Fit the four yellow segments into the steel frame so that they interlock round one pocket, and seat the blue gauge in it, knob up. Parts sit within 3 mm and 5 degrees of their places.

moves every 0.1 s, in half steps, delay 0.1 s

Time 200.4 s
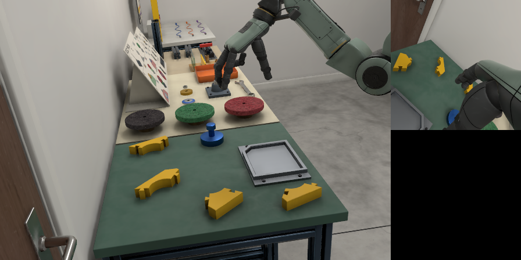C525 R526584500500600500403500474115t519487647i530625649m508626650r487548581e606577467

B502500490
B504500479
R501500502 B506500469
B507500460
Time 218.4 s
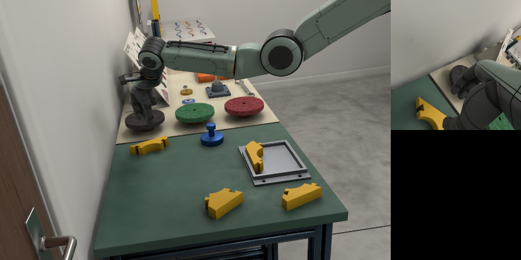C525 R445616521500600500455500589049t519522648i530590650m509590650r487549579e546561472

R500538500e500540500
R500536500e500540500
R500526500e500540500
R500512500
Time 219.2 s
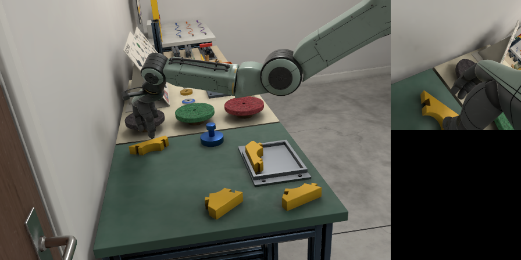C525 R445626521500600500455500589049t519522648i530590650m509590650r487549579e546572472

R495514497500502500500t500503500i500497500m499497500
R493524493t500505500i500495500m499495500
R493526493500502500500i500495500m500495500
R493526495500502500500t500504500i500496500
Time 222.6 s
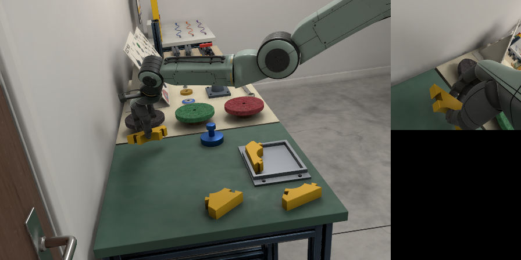C525 R444625519500600500457500590022t519536648i531577650m508577650r487551568e544560471

R502460500e500460500
R500458500e500458500
R500462500e498458500
R500460500e500460500
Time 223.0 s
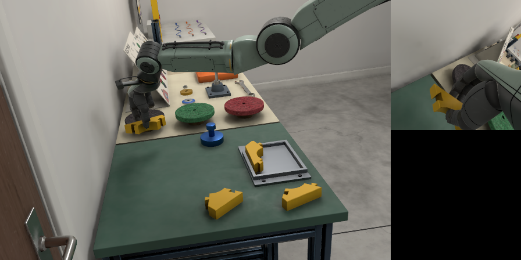C525 R444615519500600500457500590022t519536648i530577650m508577650r487552568e544548471

R500460500e500460500
R500458500e500460500
R502462500e500460500
R502458500e500460500
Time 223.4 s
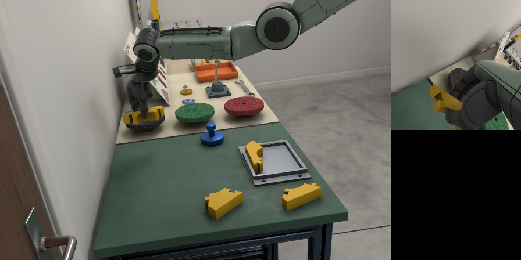C525 R444607519500600500457500590022t519536648i530577650m508577650r487552568e544542471

R500458500e500458500
R500460500e498458500
R500458500e500460500
R500458500e500462500
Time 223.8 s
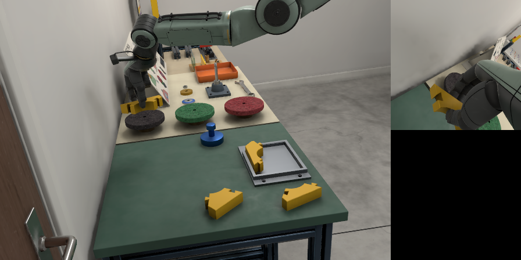C525 R444597519500600500457500590022t519536648i530577650m508577650r487552568e544531471

R500462500e500462500
R502464500e500462500
R500466500e500458500
R500476500e498460500
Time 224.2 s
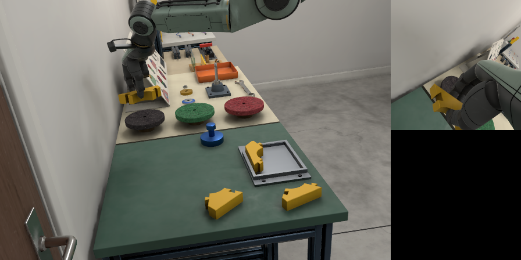C525 R444589519500600500457500590022t519536648i530577650m508577650r487552568e544522471

R500488500e498478500
Re500496500
hold
R500496500
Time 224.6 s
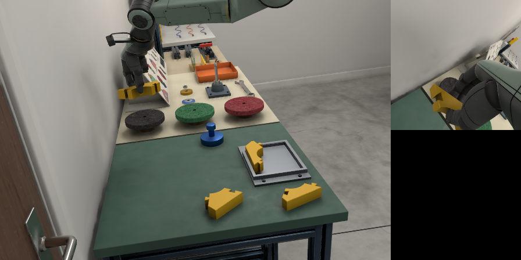C525 R444587519500600500457500590022t519536648i530577650m508577650r487552568e543519471

hold
hold
B496500500
B486500500
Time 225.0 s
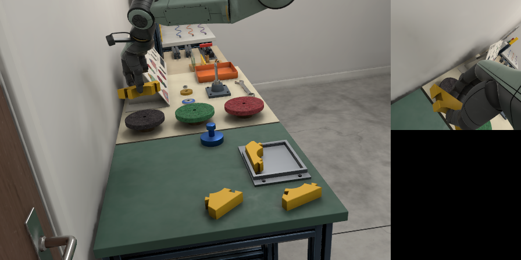C525 R444587519500600500457500590022t519536648i530577650m508577650r487552568e544520471

B473500500
B461500501
B453500501
B449500501
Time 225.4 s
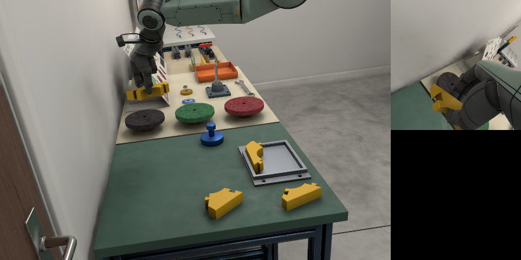C525 R453588517501600500457500590022t519536648i530577650m508577650r487552568e554519468

B450500500
B454500500
B462500500
B474500500
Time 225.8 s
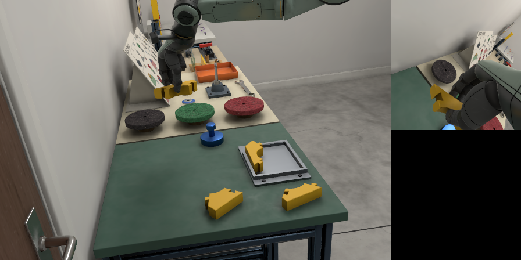C525 R477586509500600500457500590022t519536648i530577650m508577650r487552568e578520460

B487500500
hold
hold
hold
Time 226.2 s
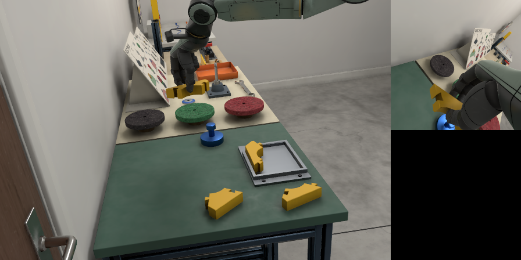C525 R482586507500600500456500590022t519536648i530577650m508577650r487552568e581520459

hold
hold
hold
hold
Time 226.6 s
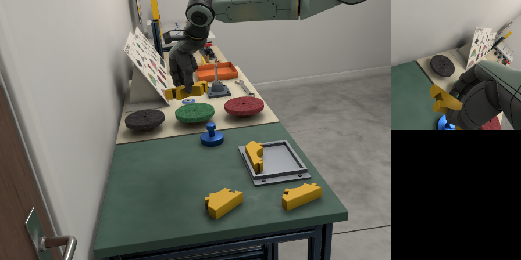C525 R482586507500600500457500590022t519536648i530577650m508577650r487552568e581519459

Rt502523493m500488495
hold
hold
R508500497500504500500
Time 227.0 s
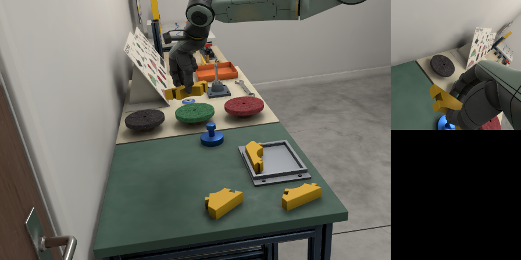C525 R481587507500600500457500590022t519536648i530577650m508577650r487552568e581520459

R513504494500510500500
R525514490500520500500
R540524484500532500500
R555534477500544500500
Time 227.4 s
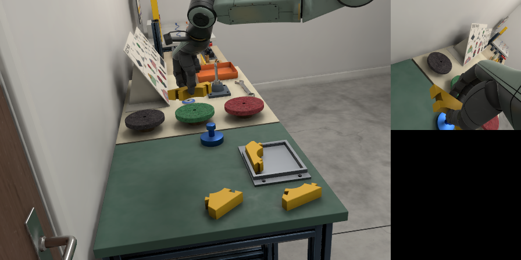C525 R485588506500600500464500593022t519536648i530577650m508577650r487552568e583522458

R564538472502554498500
R576544470502560498500
R584548467500566498500
R589554464500570498500
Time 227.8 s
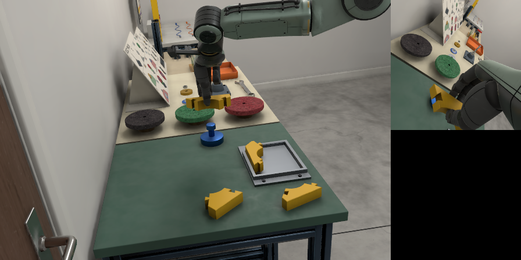C525 R499597501499600500503500600022t519536648i530577650m508577650r487552568e586528452

R593556463500570498500
R595556461499570496500
R597556460499572496500
R595554463500570498500
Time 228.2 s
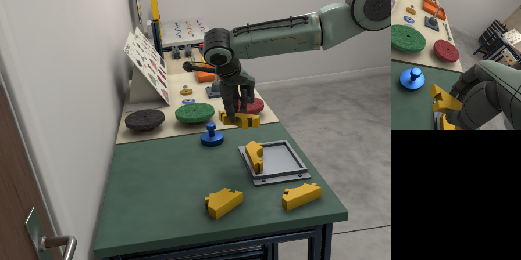C525 R519609493499600501553500585022t519536648i530577650m508577650r487552568e589533449

R592554465498568498500
R584548467497566496500
R578544469497562496500
R567540473498554498500
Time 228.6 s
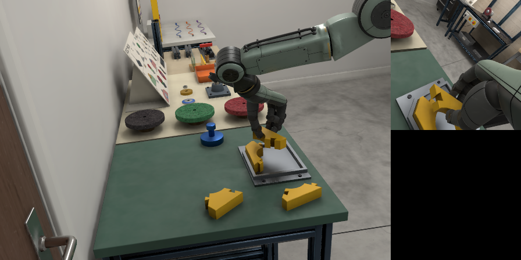C525 R539621486500600501588500547022t519536648i530577650m508577650r487552568e594537450

R555534477498544498500
R540522484498532498500
R527512490498522498500
R514506496498512498500
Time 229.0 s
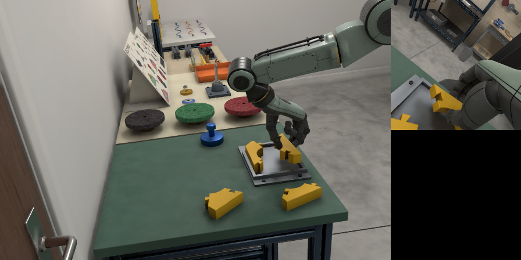C525 R551628481501600500599499515022t519536648i530577650m508577650r487552568e599542452

hold
hold
R500502500
R502508500
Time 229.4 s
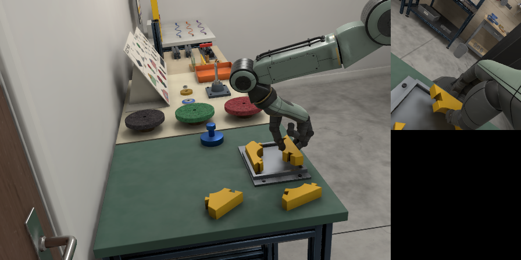C525 R553629481501600500600499510022t519536648i530577650m508577650r487552568e599542453

R502512500
R500514500
R500512500
R500512500
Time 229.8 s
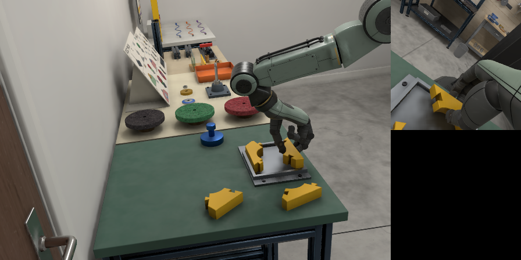C525 R553632481502600499600499510022t519536648i530577650m508577649r487552568e597540453

R500514500
R502512498
R502510498
hold
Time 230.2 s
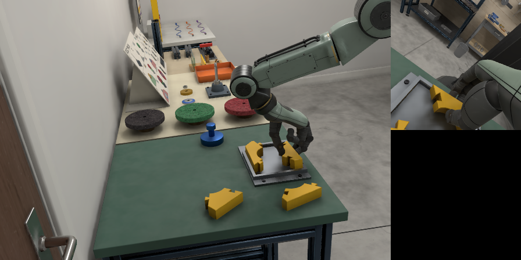C525 R553634481501600499600499510021t520536648i530576650m508576649r487552568e595538454

hold
R501498496507500503500
R502488498513498506500
R502484498513498504500
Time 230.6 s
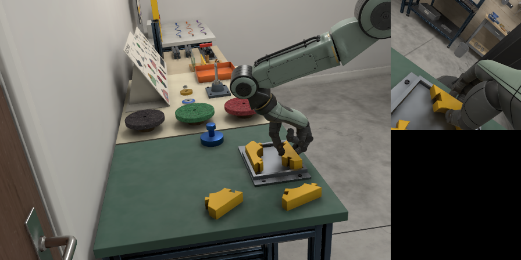C525 R553634481500600501600499509022t519536648i530576650m508577649r487552568e597540453

hold
R500502500
R500508502
R500510502
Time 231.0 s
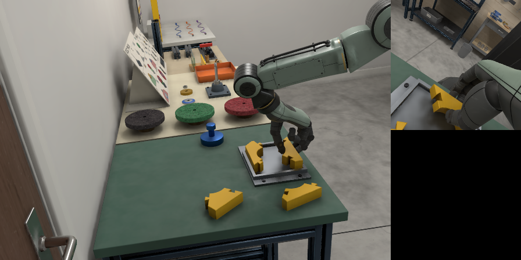C525 R553632481498600507599501510022t519536648i530576650m508577649r487552568e601544451

R500508500
R500506500
R500504500
R500504500
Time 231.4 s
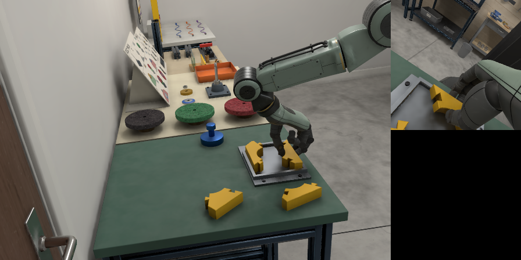C525 R553634481499600507599501510022t519536648i530576650m508577649r487552568e599542451

hold
hold
hold
R502502500t501515496i499492498m500493498
Rt500504499i500498499m500498499
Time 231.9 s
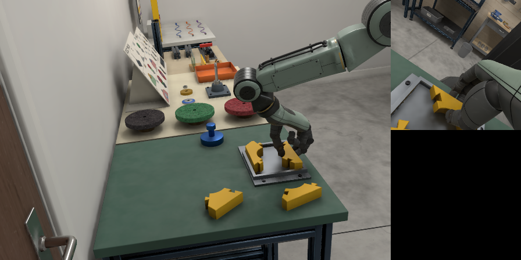C525 R553635481498600506599501510022t519536648i530576650m508577649r487552568e599542451

Rt500499500i500501500m500501500
R500500500
R500488500500498500500i500501500m500501500
R498472498500494500500t500499500i500501500m500501500
R487462484502484498500t500497500i500504500m500504500
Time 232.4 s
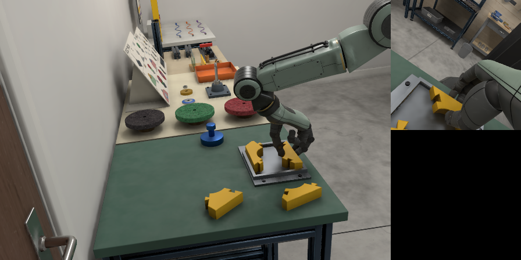C525 R552632481498600506599501512026t519534649i530578650m508579649r487552568e602544451

R477460467501472496500t500492500i500508500m500508500r500498504
R468470452503462493500t500490500i500510500m500510500r500499506
R466482441503456493500t500489500i500511500m500511500r500499506
R471488434501448496500t500492500m500508501r500499507
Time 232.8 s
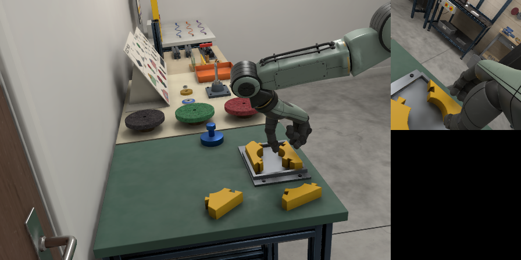C525 R548626473500600508594497534043t519525649i530587650m508587649r487550572e602545445

R481492432502442498500r500499506
R491494431502438500500r500499505
R499494429502436500500
R506498434502434502500
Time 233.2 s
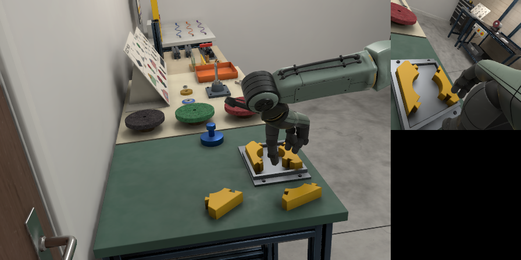C525 R544623456498600509565495576055t519519649i530593650m508593650r487549579e613553431

R508500438500432502500
R514502445498432502500
R517506451498434502500
R518508461496436503500
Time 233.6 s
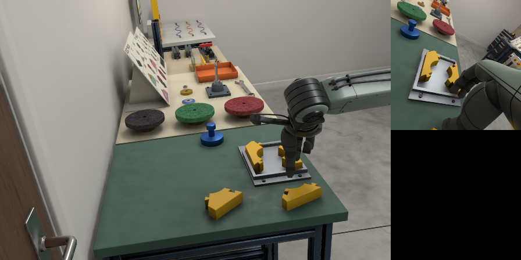C525 R547624443493600506519495598055t519519649i530593650m508593650r487549580e633562428

R519508467496440501500
R518510475496446501500
R515510481496452503500
R514508488496458503500
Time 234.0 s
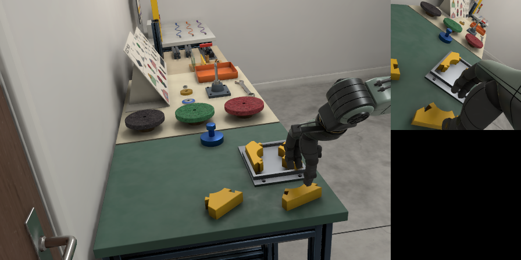C525 R550625438492600501481498598055t519519649i530593650m508593650r487549580e646566430

R513506492496466501500
R510504496496478501500
R504502499498486500500
hold
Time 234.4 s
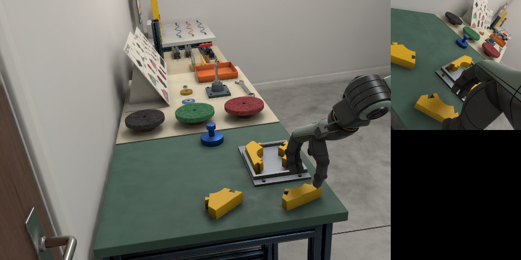C525 R553626436492600497459500591055t519519649i530593650m508593650r487549580e656567433

R500502500
hold
hold
R493510497t500502500i500499500m500498500
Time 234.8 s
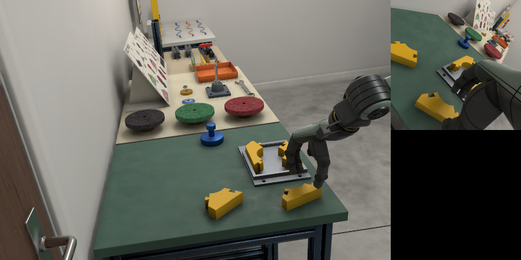C525 R553626436492600497458500591055t519519649i530593650m508593650r487549580e657567434

R487520494t500506500i500495500m500494500
R487524494
R489524496i500495500m500496500
R495526497t501505499i500498500m500497499
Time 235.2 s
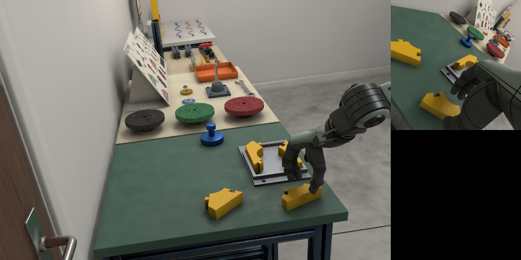C525 R551631435492600497458500591045t519524649i530588650m508588650r487549580e655567433

R500526500t501500500m500499500
R500522502t500503500i500499500m500498500
R500516500t500499500i501500500m500501500
hold
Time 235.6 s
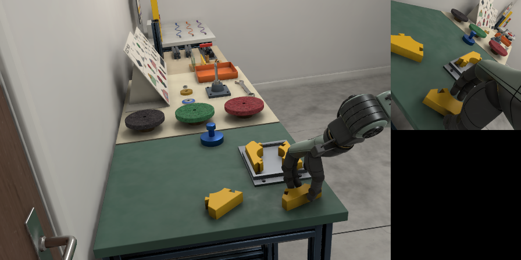C525 R550636435492600497458500591041t520527649i530587650m508586650r487549580e654567433

Rm500501500
hold
Ri499500500
Rt500501500i499499500m500498500
Rt500504500i500495500m500495500
Ri500496500m500495500
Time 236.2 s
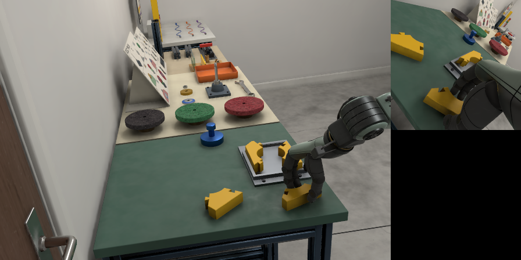C525 R550637435492600497458500591042t520526648i531587650m508587650r487549580e654567433

Ri500496500m500495500
Rt500503500i500495500m500495500
Rm500495500
Rt500503500i500495500m500495500
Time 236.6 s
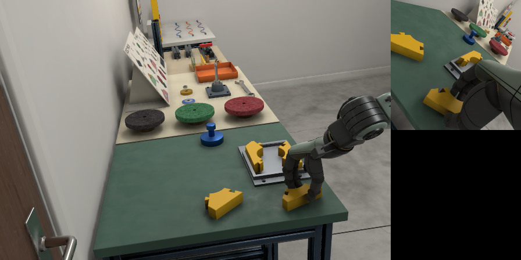C525 R550637435492600497458500591033t520530648i531582650m508581650r487549580e654567433

Rt500504499i499498499m500498499
Rt501514497i499495498m499495497r500500497
Rt502523494i499491497m499491496
Rt502525493i499489497m499489496r500500496
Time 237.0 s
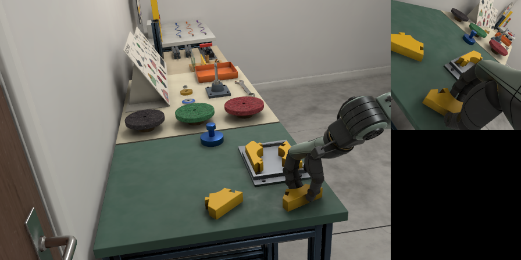C525 R550637435492600497458500591028t520531648i530579649m508578649r487549577e654567433

R500492500i499488497m500488496r500500497
R500482500r500500497
R500470500r500500497
R500460500t502524493r500501497
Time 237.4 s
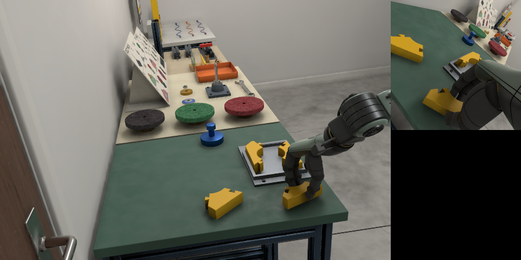C525 R550633435492600497458500591028t520532648i531579650m509578650r487549574e654567433

R500460500
R500468500r500501497
R500482500
Rr500501497
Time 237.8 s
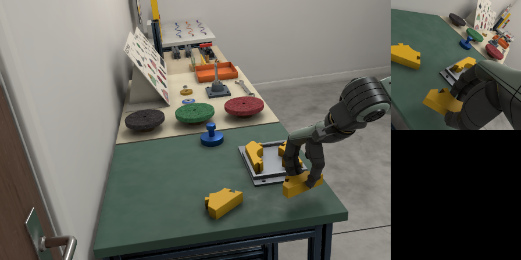C525 R550626435492600497458500591028t520532648i531579650m509578650r487550570e655567433

hold
hold
R496496513500504500500r500501499
R492494528500508500500
R485492549500514500500
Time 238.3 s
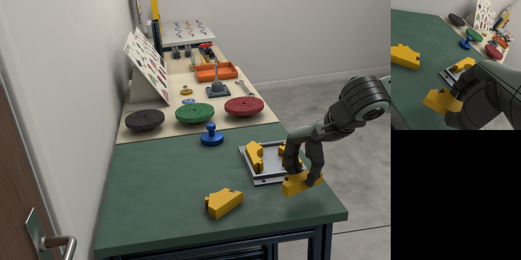C525 R550626436492600497459500591028t520532648i531579650m509578650r487551568e654567433

R480492566500520500500
R478492576500526502500
R477496583500528502500
R478500580502526500500
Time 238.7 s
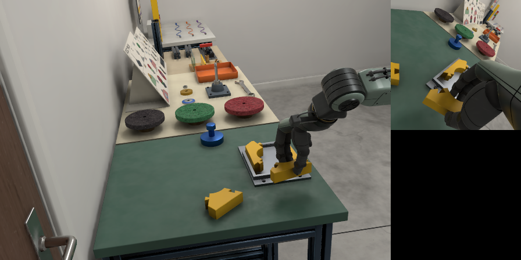C525 R546625449491600497473500596028t520532648i531579650m509578650r487552568e648566434

R479502572502522500500
R484504553502516502500
R491504534502512502500
R497502517
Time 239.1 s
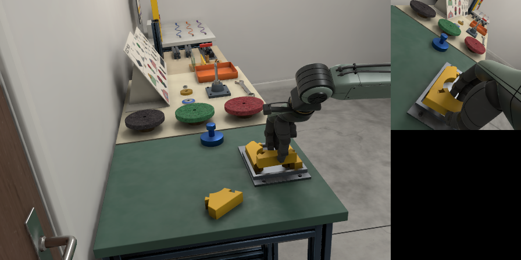C525 R541625464491600499489500599028t519532648i531579650m509578650r487552568e640565436

hold
hold
hold
R500500498
